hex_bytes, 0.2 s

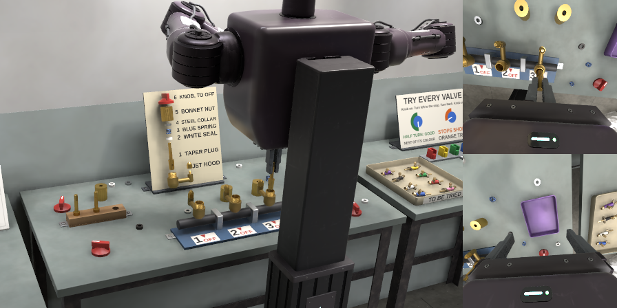R 357 722 1855, 0 100 0, 94 0 34, 110. L 162 735 1616, 0 100 0, 88 0 47, 9. Base. Camera 896, 2 40 92, 100 -6 0

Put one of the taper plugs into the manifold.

8008008008008008000007FB7FE871800800800FEF800800800
